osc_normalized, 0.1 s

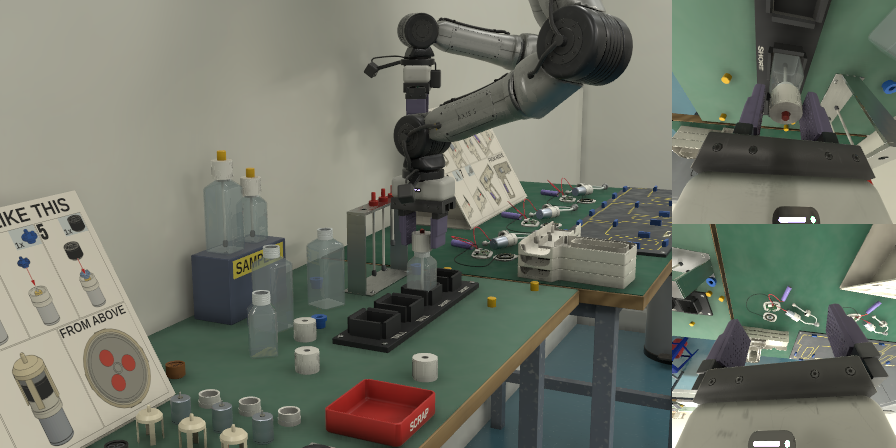R 196 -193 282, 0 0 -100, 0 -100 0, 94. L 158 234 119, 0 0 -100, 92 -38 0, 43. Base. Camera 65 1759 479, 15 -96 -21, -99 -15 -2

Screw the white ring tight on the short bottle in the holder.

[0.000, 0.000, 0.000, 0.000, 0.000, 0.000, -1.00, 0.000, 0.000, 0.000, 0.000, 0.001, 0.028, 0.53, 0.000, 0.000, 0.000]
